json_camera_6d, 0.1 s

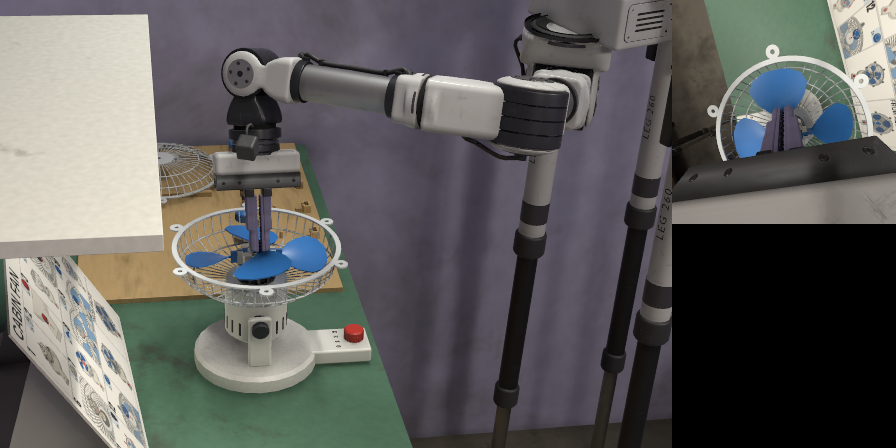R -102 24 1495, 3 99 14, -98 5 -17, 3. Base. Camera 930, 4 -89 -46
{"arm": {"position": [-0.102, 0.024, 1.495], "rotation": [0.177, 0.129, -0.976, -0.984, 0.054, -0.172], "gripper": 0.003}, "base": [0.000, 0.000, 0.000]}

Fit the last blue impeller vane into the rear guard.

{"arm": {"position": [-0.103, 0.025, 1.497], "rotation": [0.151, 0.095, -0.984, -0.988, 0.046, -0.147], "gripper": 0.000}, "base": [0.000, 0.000, 0.000]}
